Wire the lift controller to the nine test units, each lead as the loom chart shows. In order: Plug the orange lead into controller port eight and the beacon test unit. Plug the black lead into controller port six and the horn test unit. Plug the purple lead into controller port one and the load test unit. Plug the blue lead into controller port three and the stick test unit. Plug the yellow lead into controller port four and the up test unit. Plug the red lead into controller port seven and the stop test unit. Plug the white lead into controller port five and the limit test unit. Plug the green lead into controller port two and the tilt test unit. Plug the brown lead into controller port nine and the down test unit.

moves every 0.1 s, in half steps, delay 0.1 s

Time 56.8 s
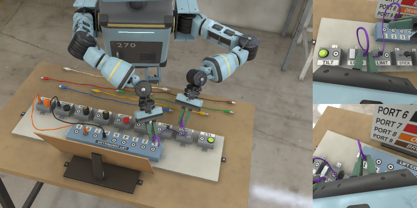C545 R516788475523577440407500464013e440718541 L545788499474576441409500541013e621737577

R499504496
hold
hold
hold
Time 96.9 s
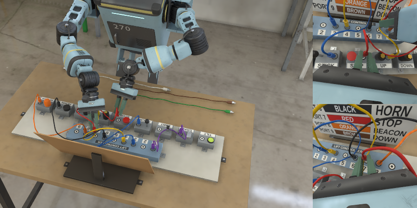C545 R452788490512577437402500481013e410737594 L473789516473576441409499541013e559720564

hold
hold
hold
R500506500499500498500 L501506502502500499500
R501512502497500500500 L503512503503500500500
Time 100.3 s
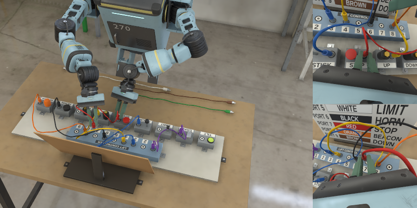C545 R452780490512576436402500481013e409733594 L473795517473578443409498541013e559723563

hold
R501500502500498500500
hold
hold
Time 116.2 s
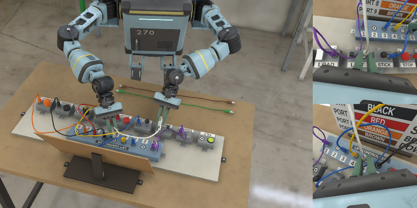C545 R473790485523576440407500464013e415734579 L521791505473578443409499541013e599725575

R500512500 L498512501
R500514500 L500514500
R500516500 L500516500
R500522503e505502496 L500522500
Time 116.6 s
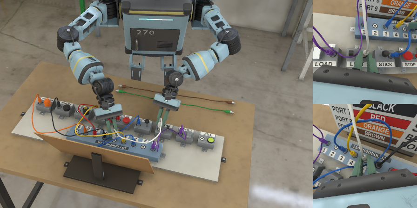C545 R473792485523576439407500465013e415735579 L521793505473577443409499541013e599727575

R500528503 L501528502
R500532503 L501532502
R500532503 L501532502
L500522500
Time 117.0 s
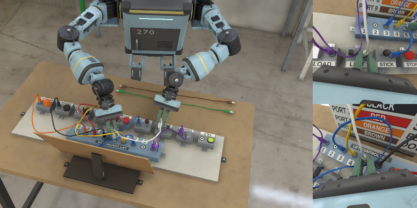C545 R473794485523574437406499465013e415735579 L521795505472576441409499541013e599729575

R500510500 L500510500
R502500499 L499500498
R502496499 L499496498506500498500
hold
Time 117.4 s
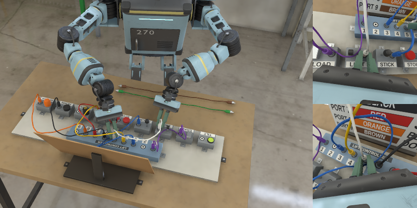C545 R473794485523576439407500464013e415735579 L521795505473577443409498541013e599728574

hold
R500496500500500500500
hold
hold
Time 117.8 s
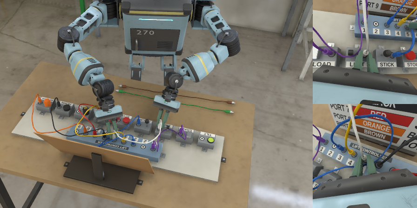C545 R473794485523576439406500465013e415735579 L521795505473578444409498541013e598728574

hold
R500496500499500498510 L500496500498500501510
hold
hold
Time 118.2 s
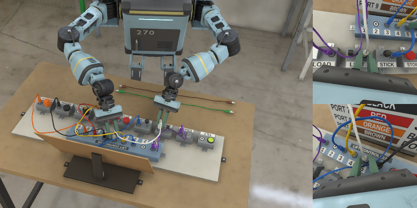C545 R474793485523576439406500465023e415734579 L520794505473578443409498541023e599728574

hold
R500500503 L503500503
R496472517 L510472515
R490442537501500502500 L523442527e533456514
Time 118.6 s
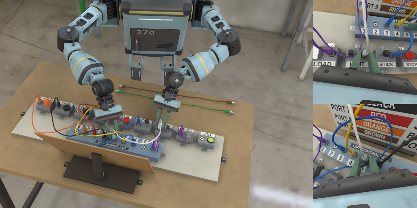C545 R473791486523576439407500464023e413733579 L521793506473578443409498541023e600727575

R488420563504498505500 L545420543502504496500e553440526
R492420583508494509500 L564420553505508488500e564438535
R494430595517488520500 L581430555513516476500e562438539
R495446599527482529500e489462512 L589444553520526465500e549444540
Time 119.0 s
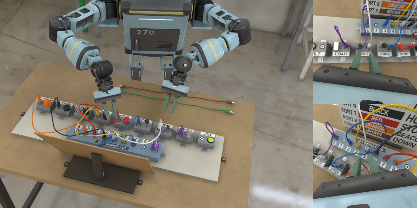C545 R471775503519581445408495460023e404722586 L534776516477582448412505547023e613713582

R496462598531478534500e502448512 L593458547523530459500e540452537
R498480596533476535500e514446504 L593478545523532457500e516480515
R503476590533476535500 L588476538522532458500e521470524
R503498590535478536509 L589496540523532457509
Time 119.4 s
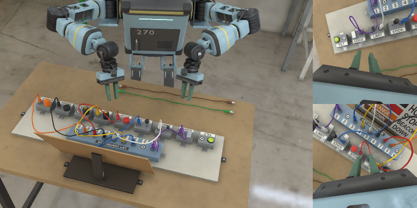C545 R470768523504594466419484444023e406712587 L553769526494593464429521567023e620706589

R502498582534478537500 L585498535523532457500
R502502580533478535500 L582502532523530457500
R504510578533478535500e543478482 L581508531522530455500e501486507
R502514577534478537500e548480480 L581514531522532455500e500488506
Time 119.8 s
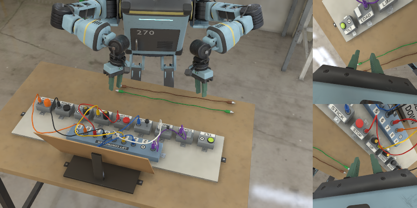C545 R471769540483598487434479428032e413708585 L571770533518596478455528584032e622703591

R502518574534478537500e552488477 L579518528523532457500e498490504
R504524573533478535500e553498476 L577522526522530458500
R506528569531478534500 L575526523521530456500
R504532567531478537500 L573532524521530456500e506526492
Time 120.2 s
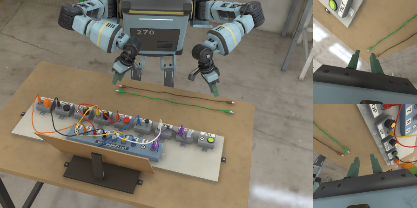C545 R472774555458591505452482414032e424706580 L588774538543589485485524596032e622701592

R505540564531478537500e574502476 L570542524521530456500e509538489
R505548561531478534500e580506477 L568548521522530458500e501528489
R504558557531480534500e579530475 L564560519522530458500e489520483
R503570550530480532500e575556473 L555570516519530460500e489542478
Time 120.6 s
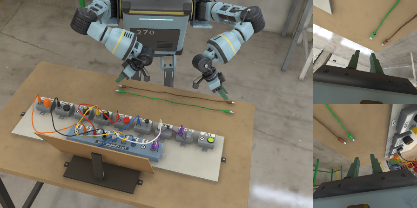C545 R472784569435574515470493405032e440710574 L603785543566574485512509599032e623708590

R501574536521486524500e558562479 L539574512514522470500e496560480
R501564520510492512500e537550487 L524566506507512484500e500552482
R501540507 L510540502
R500518503 L500518500
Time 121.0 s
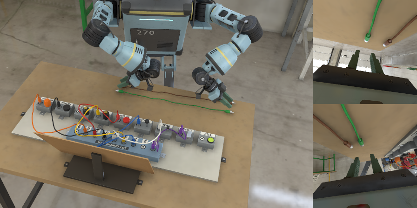C545 R473797574425564517478500403032e449720571 L609798544574564482524500597032e622718586

R500506500500500500500 L498504501500500500500
R500502500
L500500500
hold
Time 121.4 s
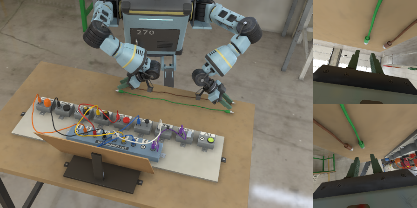C545 R473798574425564517478500403032e450721571 L608799544574564482524500597032e622718586

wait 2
R501518502500500500489 L499518498500500500489
R500536503502498499500 L496536498e494536490
R498544501 L496542498e502546493
R500536500 L499536498
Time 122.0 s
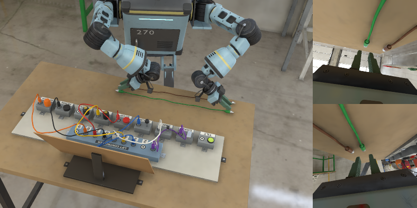C545 R473803574425564517478500402021e450725570 L608804544575564482524500597021e622724585

R501528502 L502528499
R500520500 L499520498
R500514500 L499514498
R500510500499500498479 L500510500500500500479
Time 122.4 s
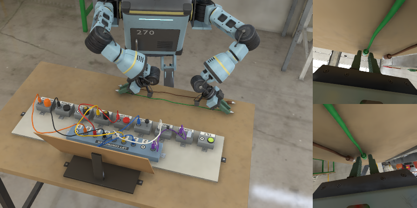C545 R473808574425564517478501402021e451728570 L607809544574564482524500597021e621727584

hold
R500502503500500500500
hold
R500496503 L501498504
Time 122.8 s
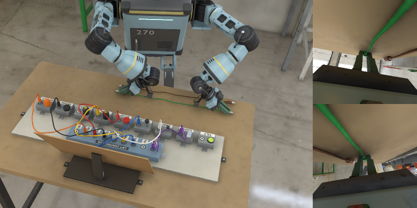C545 R473809574425564516478500402013e451728570 L607810543575564482524500597013e621728584

R502468499499502498500 L500470503501498502500
R504434492496504495500e484450506 L497434497498494507500
R511406482487512488500e469422513 L490406488491488518500
R518396472476520481500 L483398483486480527500
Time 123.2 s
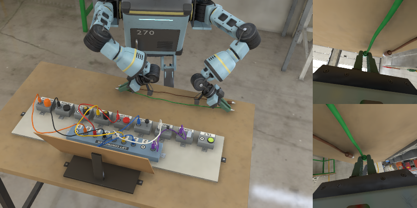C545 R473800573427567516476498403013e448719572 L607800543572567483521502598013e625721587

R525402458469526476500 L476404475483474535500
R530416451467528473500 L474420469481470540500
R532430444465528472500 L472436464480470541500
R532440442464528473500e474456522 L470448462478470542500e514484514
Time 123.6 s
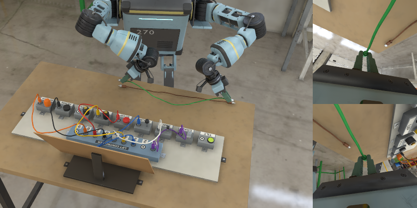C545 R479779564444582511457482412013e439705576 L602781537555582486499518598013e630714593

R533454440464530473500e481466518 L468458462477472541500e512488511
R535460436464530470500e483476514 L466464460480472541500e509496508
R535468433464528470500 L467474458480470541500e509502508
R534474429463528471500 L465480456478470542500
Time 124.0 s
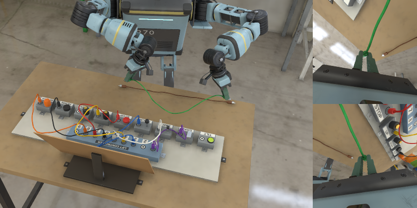C545 R486769551464593498434473430013e435700579 L595772529532593482470528591013e631713594

R534482426463528471500 L465486456480472541500
R536486425463528471500 L465490456480472541500
R533492422464528470500 L464496454477470541500
R535498418464528470500e505506496 L464500454477470541500
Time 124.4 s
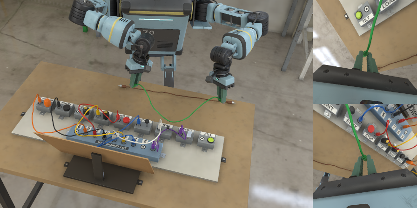C545 R494765535482596477416473453013e434700579 L587769520507596472443527577013e633716595

R534506413464528473500e510510494 L463508453480472541500
R533512409464528473500e517518489 L463514450480472541500
R531524400463528471500e520530483 L462522446478472542500
R529532392464528473500e530540480 L459528446478472539500
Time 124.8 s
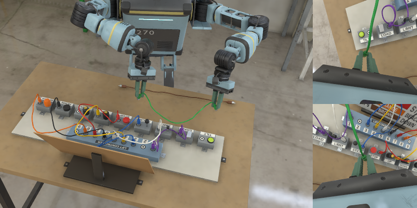C545 R501766516495589455404484478013e438704577 L579771509486589457421516559013e634722594

R525546390468526475500e539554475 L462540449480474535500
R520556391472520479500e542564475 L466548450483478530500e496524495
R513560397480512486500e547568478 L471550454488488520500e480534480
R505568407e554578480 L475556461494494508500e472540476
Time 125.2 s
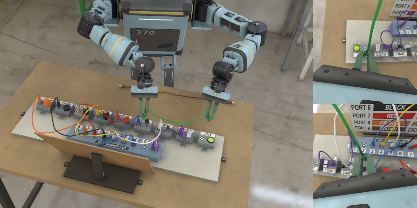C545 R506776493501578438400498497013e447717572 L571779498474578443409501542013e631729591

R498558423496502498500e553566489 L483548470e475528479
R496554446 L489542483
R497532469 L495524491
R498516488 L499508496
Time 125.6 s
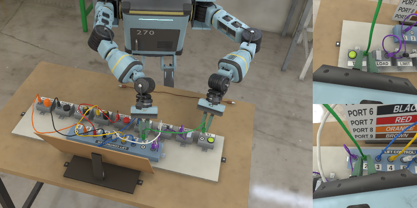C545 R505787477501577436400501499013e456729570 L568789492474577441409500541013e627734587

hold
hold
hold
hold
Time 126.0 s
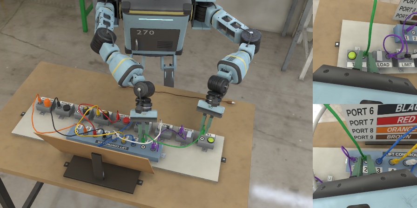C545 R505788477501576435400500499013e457729570 L568789492474576441409500541013e627734587

hold
hold
hold
R502500499
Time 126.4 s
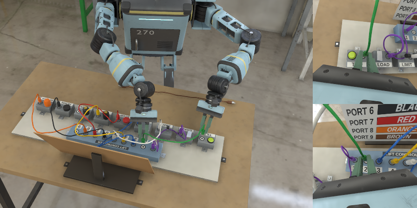C545 R505788477501576436400500499013e456729570 L568789492474576441409500541013e627734587

hold
hold
hold
hold
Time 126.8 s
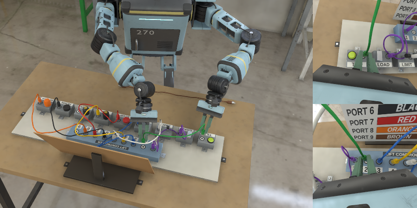C545 R506788477501576436400500499013e457730570 L568789492474576441409500541013e627734587

hold
hold
hold
hold
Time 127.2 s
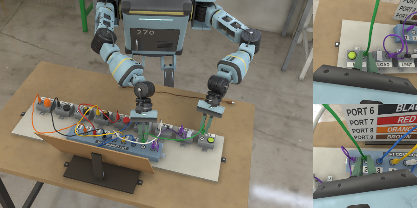C545 R506788477501576436400500499013e457730570 L568789492474576441409500541013e627734587

hold
hold
R500506503499500498500 L502508499503500503500
R498512504 L502512496504500505500
R498516501 L500514497
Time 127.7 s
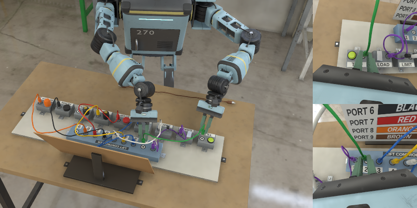C545 R506789477501576435400501499013e456730570 L568790492473577442409498541013e626735587

R500512500 L499512498
R500512500 L500512500
R500514500 L500514500
R501518502 L501516502
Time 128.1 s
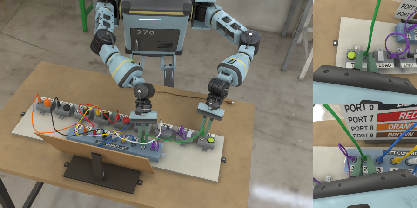C545 R506791477501576435400501499013e456731570 L568793492472577442409498541013e626737587

R500522503 L500522503
R500526503 L500528503
R500532503 L500532503
R500532503 L501532502
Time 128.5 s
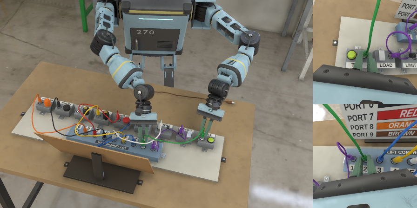C545 R506793477502575433400501499013e456733570 L568794492472575441409498541013e626738587

R498524501
R500510500 L500512500
R500500500 L500500500
R500496500 L500498500
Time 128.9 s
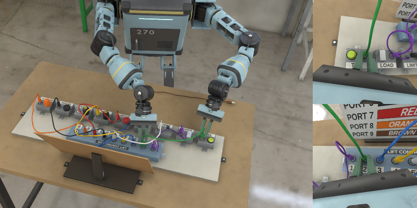C545 R506794477501575434400501499013e456733570 L568795492472576441409498541013e626738587

hold
hold
hold
hold
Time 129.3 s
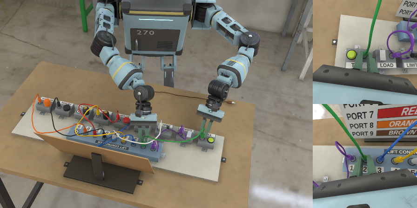C545 R506794477501576435400501499013e456733570 L568795492472577442409498541013e626738587

hold
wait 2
R500496500497500500510 L500498500500500500510
hold
R498500501500500500500
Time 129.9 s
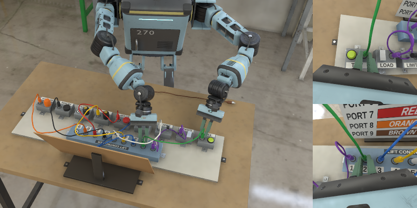C545 R506793477502575434400501499023e456732570 L568794491472577443409498541022e626738587

hold
R500498506 L500496503
R501472526e477462501 L506476513e513480510
R502446548e460434505 L514452525
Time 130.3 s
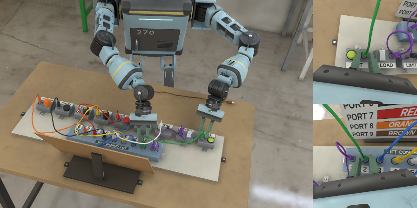C545 R506793478501576435400501499023e454730570 L568794492472577443409498541023e627736587

R500428574 L519436541
R495428590503498503500 L527436553502502499500
R490430600511492509500e444424521 L534438558507508489500
R486440607521484516500e453430524 L537446563513516478500e520478517
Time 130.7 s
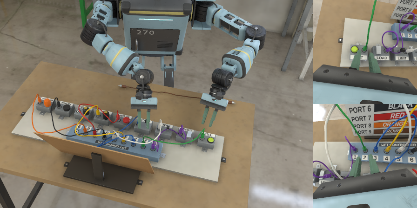C545 R505778494501576435400499497023e442713573 L573780501473578443409499542023e636729595

R479450612529478522500e460436526 L540452566518522469500e522460526
R475464613533472527500e467450526 L542464572520526465500e514452525
R473472610536470530500e474460522 L544470570522528461500e511458519
R474480606539470530500e486468517 L544482570523530459500e506470513
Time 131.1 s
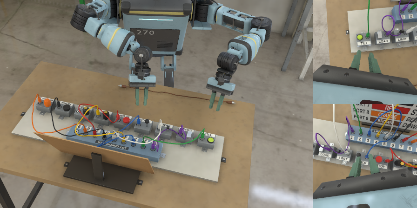C545 R500768518497587451403485479023e434701579 L582771516484589456419513557023e640721600

R473492599539470530500e492478512 L543490566523530459500e502474509
R472496594537470531509e498486507 L542494562523530459509
R471504590537470531500e505490503 L540502560525528458500
R472508587539470530500e508494501 L539506559523528457500
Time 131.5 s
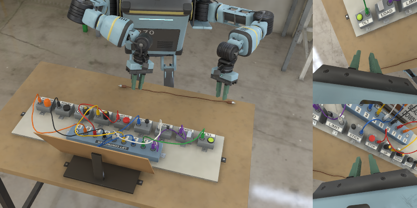C545 R494766539484595474416473454032e433697581 L591769529504596472439525575032e641716603

R471514583540470532500e513500497 L537510556523530457500
R471518580537470531500e516504494 L535516554523530459500
R472522579537470531500e522506492 L534518552523528459500
R474526574537470531500 L536522551522528458500
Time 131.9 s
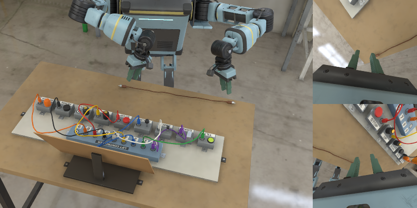C545 R488769556466594494435471429032e436697580 L599771541529594484465526590032e640714603

R473532570537470531500 L534528550522528458500
R473538567537470531500 L533534548523528459500
R473544565536470530500 L530540545523528459500
R474552562536472530500 L531548542523528459500
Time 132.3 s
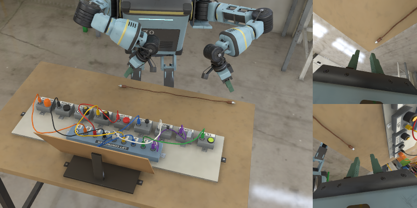C545 R482777571444583508459481411032e442703576 L607778552555583489492518598032e638715601

R476564555536472530500e550550479 L528562539522528461500e481518471
R480572548533474527500 L524572535519526463500
R486572533524482519500 L517572523512518474500
R491562518511490509500 L508560512507510486500
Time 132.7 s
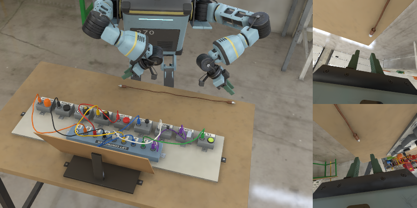C545 R477793583426566514481499402032e452716572 L612794560574566487516501599032e634721595

R496538508504496505500 L504538505
R500516503 L501516502
hold
L500502500
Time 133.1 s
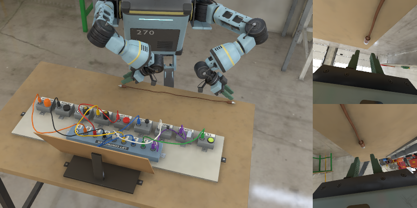C545 R476798584424564513483500401032e454720571 L613799561576564487518500598032e633724593

hold
hold
R500520500499496498489 L499518498500502500489
R497538500500492497500 L499536498
R497542500 L499542498500502500500e490516488
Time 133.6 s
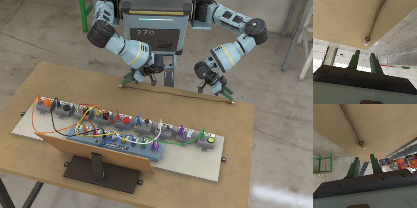C545 R476801584424564512485500401022e455722571 L613802561575564486518500598021e632726592

R500536500499498498500e512518498 L499534498
R501528502 L499526498
R500520500 L500520500
R500514500 L500514500
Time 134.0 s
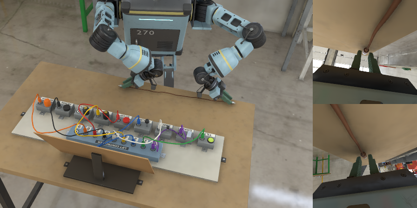C545 R476808584425565510486500401021e457726570 L613808560575564486519500598021e630729590

R500510500500500500479 L500508500500502500479
L500504500
hold
hold
